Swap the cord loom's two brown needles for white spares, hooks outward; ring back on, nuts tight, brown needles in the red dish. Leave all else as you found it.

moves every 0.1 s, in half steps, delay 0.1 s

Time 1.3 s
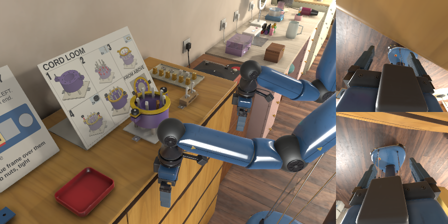C536 R578678482500600500522500598094e653644490 L506678393500600500522500597094e585632388

hold
R500494500 L500494500
R500482500e500482500 L500482500e500482500
R500470500e502468500 L500470500e500468500
R502470500e502466500 L500470500e500466500
R502482500e502480500 L502482500e500480500
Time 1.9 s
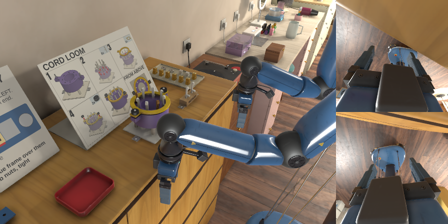C536 R577673482500600500522500598094e653640490 L506674393500600500522500597094e585628388

hold
hold
hold
hold
R500496500500500502460 L500494500500500500460
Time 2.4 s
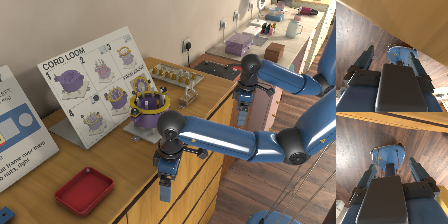C536 R578672482500600500522500598094e653638490 L506672392500600500522500597094e585626388

R496486499499500508460 L504478499500500500460
R490472498498500514460 L508460497500500502460
R481450497497498521500 L509442493501500508500
R473432496498498527460 L509428493500500514460
R469416497497498531473 L500424500501502520468
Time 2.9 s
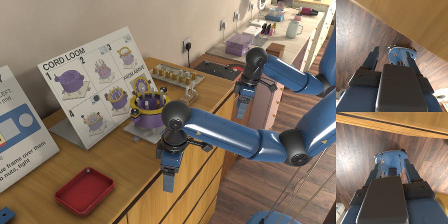C536 R574664481487599498521504598058e654638490 L508662392496600500522501597063e586626388

R467408495497498533500 L489426510502506524500
R467416497498498531500 L475428522502510524500
R471428496498498527500 L466432529501512520500
R479446497497498521500 L470446527500510516500
R486466498498500514500 L480466517500508512500
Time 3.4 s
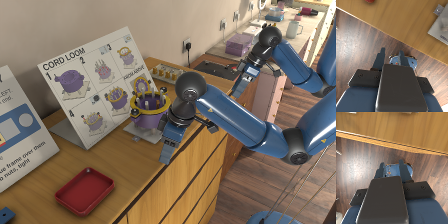C536 R566642480460592495517512598039e651638490 L502642396475597503529505596038e586626389

R494484499 L489482510499504508500
R500494500
hold
hold
hold
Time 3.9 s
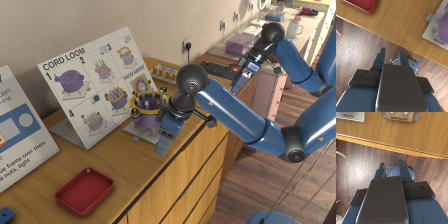C536 R565639480456590495517513598039e651638490 L500639398471596503531507595038e585625390

B496497500
B491494500
B491494500
hold
hold
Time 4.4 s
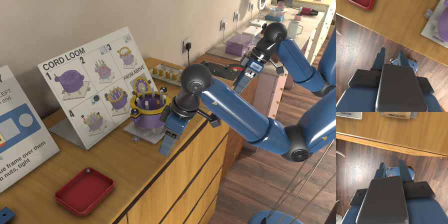C536 R568639481457590495517514598039e654638491 L504639399471596503531507595038e588625391

hold
hold
hold
hold
R506498501
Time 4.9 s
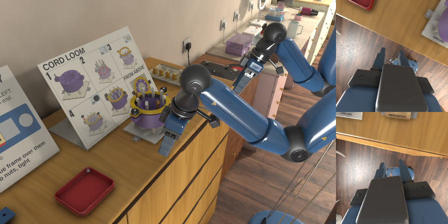C536 R567639481457590495517513598039e654638491 L503640399471596503531507595038e588625391

L506496501
hold
hold
R490480498499500506500 L492486503500500502500
R479456497498500514500 L491468509501502506500
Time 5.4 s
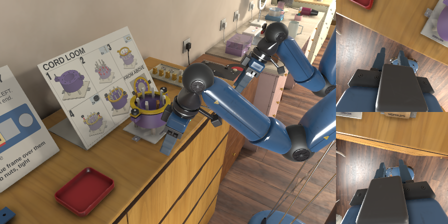C536 R568638481456590495517514598039e654638491 L504639399471596503531507595038e588625391

R459432496499500520500 L487450518499504510500
R438420493499498520500 L480440527500504512500
R411432489500498512500 L468436543500508512500
R389456486500498502500 L456444559499510506500
R378480484503498491500 L448464568497512496500
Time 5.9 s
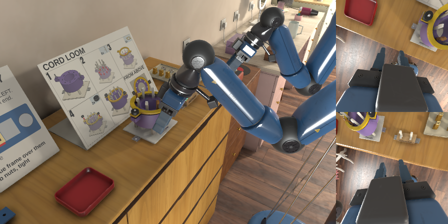C536 R551621479444583494513517598039e637635489 L498624407461592505535510593038e582621394

R376496484504498483500 L446482575496514486500
R381502485503496479500 L454492572497512480500
R389502486502496475500 L461498564497512478500
R399502487504498473500 L466500558494512475500
R409502487506498471500 L470500555494510471500
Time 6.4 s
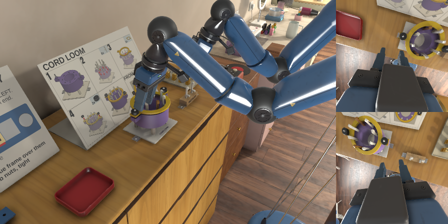C536 R518620475461592495513511598039e604620485 L484621426478597505547507588038e566605404

R424504489503498469500 L475498546494508473500
R436504491503498469500 L477500538495508479500
R455510495504498475500 L486508526496506484500
R475518498501500482500 L496516513499502492500
R494526499501500482500 L501520504500500498500
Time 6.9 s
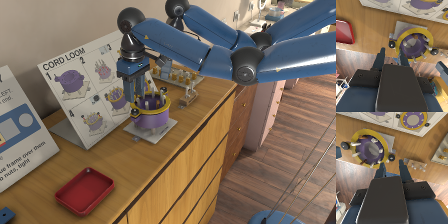C536 R500622472487599498513503599039e582596482 L478622437499600500554500584038e553581412

R504524499503500479500 L502520502500500500500
R506516499504500483500 L502514500
hold
R502500500500500498500
hold
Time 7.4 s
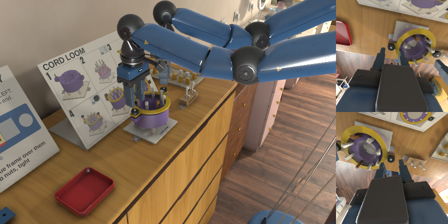C536 R500626472500600500514500599039e577588482 L478626437500600500554500584038e553581413

R500500502
hold
hold
R502500498500504500495 L500500500500504500495
R500506498500518500500 L500506500500518498500
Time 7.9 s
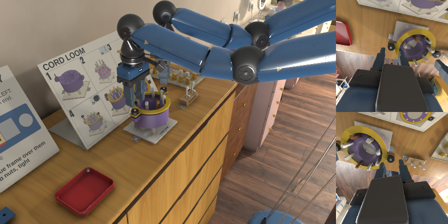C536 R500626472500600500514500599039e577588482 L478626437500600500554500584038e553581413

R498512498500536500500 L498512500500536498500
R498514498500552500500 L498514498500552500500
R497516496500562502500 L500516498500562500500
R498514498500566502500 L500516500500568500500
R500512500500568500500 L500512500500568500500
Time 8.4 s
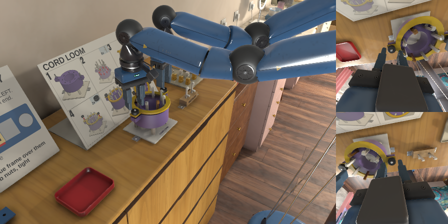C536 R500630472500600500555500584034e577588481 L478630437501600500585500553033e553580413

R500510500500568500500 L502510500500568500500
R502510500500568500500 L502510500500568502500
R502512500500568500500 L500512500502568502500
R500510500500568502500 L500512500500568500500
R500510500500568502500 L502510500500568500500
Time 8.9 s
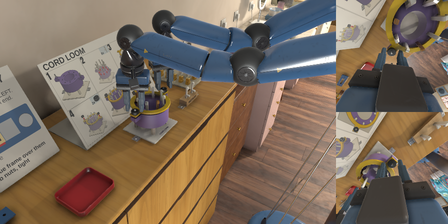C536 R500633472500600500594500533034e578589481 L478633437500600500600500490033e554581412

R500510500498564500500 L502510500500566500500
R500508500498554500500 L500510500500554500500
R500506500500540500481 L500506500500540500481
R502504500500522500500 L500502500500522500500
hold
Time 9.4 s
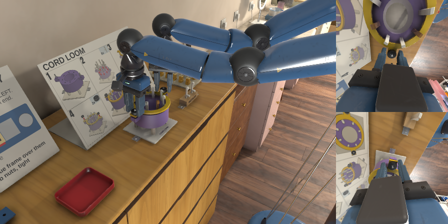C536 R500636472500600500599500484034e578589482 L478636437500600500582500443032e554581412

hold
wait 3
R500498500500500500490
hold
hold
hold
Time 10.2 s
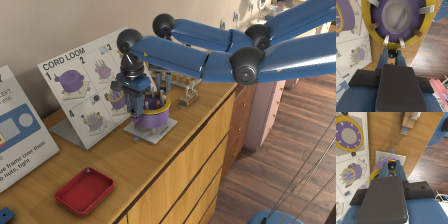C536 R500636472500600500598500483022e578590482 L478636437501600500582500443024e553581412

hold
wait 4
L502496500
hold
hold
R500498500500454500500 L502496500500454500500
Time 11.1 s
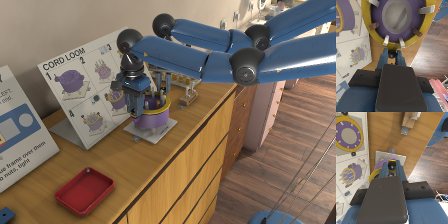C536 R500636472500600500598500483022e578590482 L478636437501600500582500443024e554582412

R500498500502406500500 L502496500500408500500
R500498500502390500500 L502496500500390500500
R500498500500390500500 L502496500500390500500
R500498500500390500500 L502496500500390500500
R500498500500388500500 L502496500498388500500
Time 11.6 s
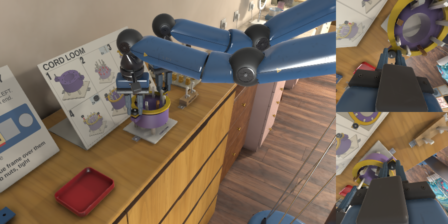C536 R500636472500600500584500555022e578590482 L477636437500600500599500514024e554582412

R500498500500388500500 L502496500498388500500
R500498500500390500500 L502496500500390500500
R502498500500390500500 L504496499500390500500
R502498502500390500500 L504496501500390500500
R502498502500390500500 L504496501500390500500
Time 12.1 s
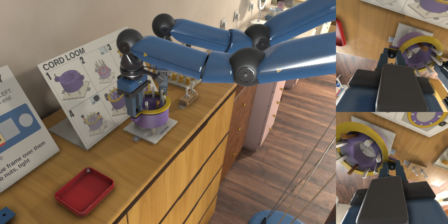C536 R500636471500600500494500600022e578590482 L477636437500600500537500593024e554582412

R500498502500390500500 L504496501500390498500
R500498502500390502500 L504496501500390498500
R500498502500390502500 L504496501500390500500
R500498502500390500500 L504496501500390500500
R500498502500390500500 L504496501500390498500
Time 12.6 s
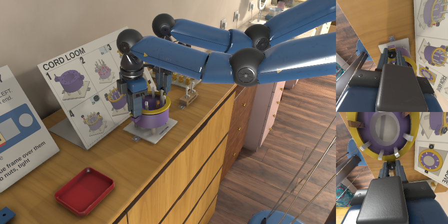C536 R500635471500600500411500545022e578590482 L477636436500600500439500579024e554582412

R500498502500390502500 L503496504500388498500
R500498502500392502500 L503496504500390498500
R500498502500392502500 L503496504500392500500
R500498502500390502500 L503496504500390500500
R500498502500390502500 L503496504500390498500
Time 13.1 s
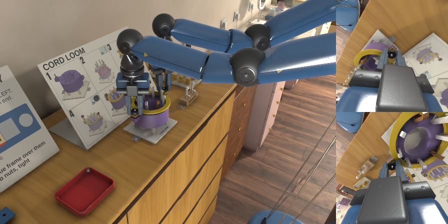C536 R500635471500600500416500446022e578590482 L478636436500600500401500486024e554582412

R498498502500398502511 L503496504500398498510
R498498502500434502500 L501496504500434500509
R498498502500474502500 L500496502500474500500
hold
R502502500500500500500 L502500502
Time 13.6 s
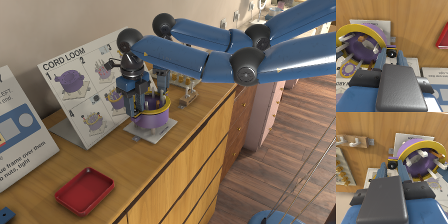C536 R500635472500600500473500404033e578590482 L478635437500600500434500424034e553581412

L502500500
hold
hold
hold
hold
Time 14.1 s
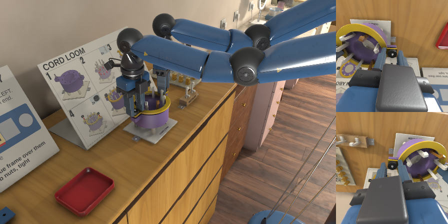C536 R500635472500600500473500404033e578590482 L478635437500600500434500425033e553581412

hold
R500498502500546500500 L500500500500546500500
R500498500500592500500 L500500500500592500500
R500498500500608500500 L500498500500608500500
R502500500500610500500 L502498500500610500500
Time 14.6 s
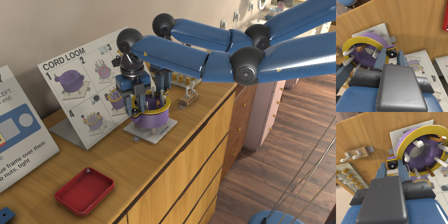C536 R500635472500600500434500425033e578590482 L478635437501600500408500460033e553581412

R502500500500610500500 L502498500500610500500
R500498500500610500500 L502500500502610500500
R500498500500610500500 L500500500502608500500
R502500500500608500500 L500500500500608500500
R502500500500608500500 L500498500500610500500
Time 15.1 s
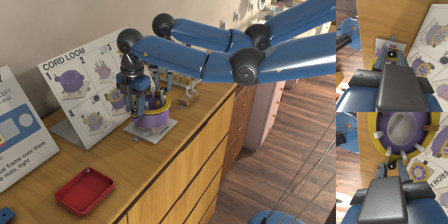C536 R500635472500600500402500520033e578589481 L478635437500600500419500559033e554582412

R500498500498610500500 L502498500500610500500
R500498500498610500500 L502498500500610500500
R500498500500610500500 L502500500500610500500
R502500500500610500500 L500500500500608500500
R502500500500610500500 L500500500500608500500
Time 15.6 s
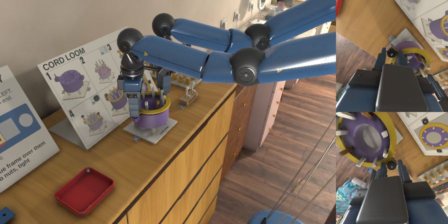C536 R500635472500600500468500595033e578589482 L478635437500600500511500599033e554582412

R500500500500608500500 L500498500500610500500
R500498500500608500500 L502498500500610500500
R502498500500610500500 L502498500500610500500
R502498500500610500500 L500500500500610500500
R500500500500610500500 L500500500500610500500
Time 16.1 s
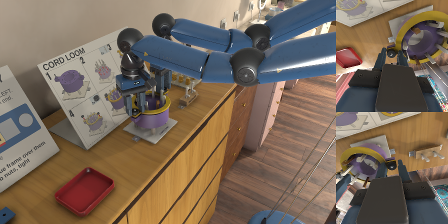C536 R500635472500600500566500575033e578589482 L478635437500600500591500540033e554582412

R500500500500610502500 L502498500500610500500
R500498500500610502500 L502498500500608500500
R502498500498610500500 L500500500500610500500
R502500500498610500500 L500500500500610500500
R500500500500608500500 L500498500500610500500
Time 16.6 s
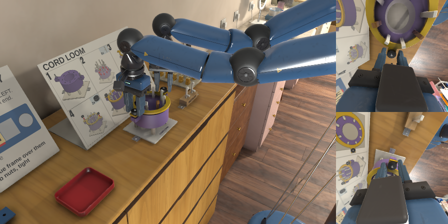C536 R500635472500600500598500481033e578590482 L478635437500600500581500441033e554582412

R500500500500608500500 L500498500502610500500
R500498500500602500481 L500500500502602500481
R502498500500566500500 L502500500500564500500
R502498500500518500500 L502498500500516500500
R500500500500458500500 L500498500500460500500
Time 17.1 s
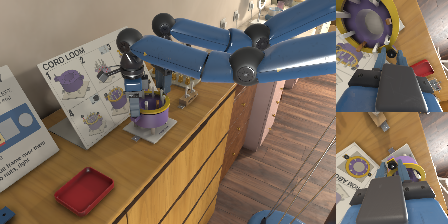C536 R500635472500600500554500416033e578589482 L478635437501600500514500401025e553581412

R500500500500412500500 L500498502500414500500
R500498502500394502500 L500498502500394500500
R500498500500392502500 L500498500500390500500
R500498500500392500500 L500498500498390500500
R500498500500390500500 L502498500498390500500
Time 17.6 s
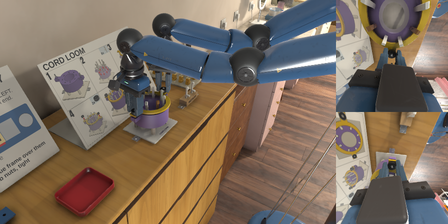C536 R500635471500600500599500485024e578590482 L478635437501600500583500445024e554581412

R500498502500390500500 L502498500500390500500
R500498502500390500500 L502498500500390500500
R500498502500390502500 L502498500500390500500
R500500502500390502500 L502498500500390500500
R500500502500392500500 L502498500500392498500
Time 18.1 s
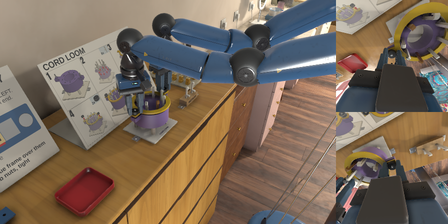C536 R500635471500600500562500579024e578590482 L477635437500600500589500545024e554582412

R500498502500392500500 L502498500500392498500
R500498502500390502500 L504498499500390498500
R500498502500390502500 L504498501500390498500
R500498502502390500500 L504498501500390498500
R500500502502392500500 L504498501500390500500
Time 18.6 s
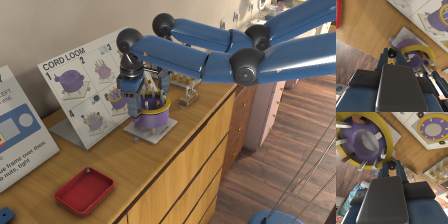C536 R500635471500600500463500593024e578590482 L477635436500600500506500600024e554582412

R500500500500392502500 L504498501500392500500
R500498502500390502500 L504498501500392498500
R500498502500390502500 L504498501500390498500
R500498502500390500500 L504498501500390498500
R500498502500390500500 L503498504500390498500
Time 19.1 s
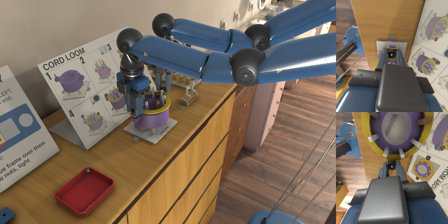C536 R500635471500600500401500516024e578590482 L477635436500600500417500556024e554582412

R500500502500390502500 L503498504500390498500
R500500502500390502500 L503498504500390500500
R500498500500390500500 L503498504500390500500
R500498500500390500500 L503498504500392500500
R500498502500398500510 L503498504500398500510
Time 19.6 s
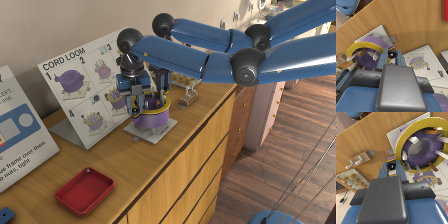C536 R500635471500600500437500422024e578589482 L478635436500600500410500456024e554582412

R500498502500436502500 L501498504500434500509
R500500502500474502500 L501498504500476500500
L500498502500496500500
R500500500
hold
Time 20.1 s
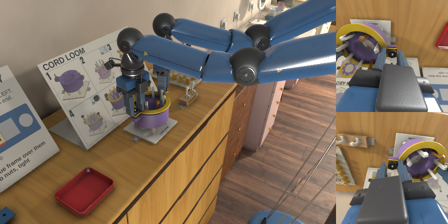C536 R500635472499600500473500404034e578590482 L478635437500600500434500424033e554582412

L500500500500500500500
hold
L502498500
L502498500
hold
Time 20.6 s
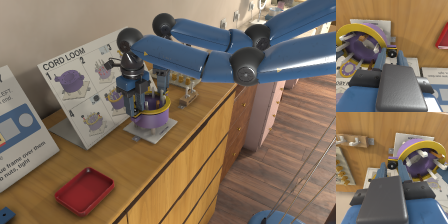C536 R500635471500600500473500404034e578590482 L478635437500600500435500424033e554581412

hold
R502500500500546500500 L500500500500546500500
R502500500500592500500 L500500500500592500500
R500498500500608500500 L502498500500608500500
R500498500500610500500 L502498500500610500500
R500498500500610500500 L500500500500610500500
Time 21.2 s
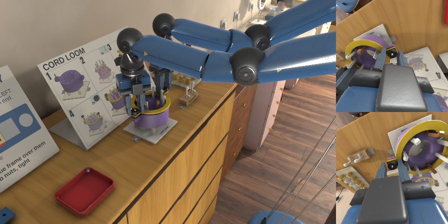C536 R500635472500600500427500432034e578590481 L478635437500600500405500470033e554582412

R502500500498610500500 L500500500500610500500
R502500500498610500500 L500498500502610500500
R500500502500610500500 L502498500502610500500
R500498500500610500500 L502498500500608500500
R502498498500608500500 L502500500500608500500
